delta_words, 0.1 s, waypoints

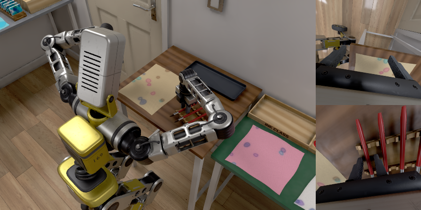R 102 982 841, 0 100 1, 52 0 -86, 29. L -263 892 1062, 0 100 0, 69 0 72, 110. Base. Camera 1004, -2 75 66, 100 3 0

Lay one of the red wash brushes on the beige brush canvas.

R up 1 close 29 L right 0 tipaway 0 B500500500
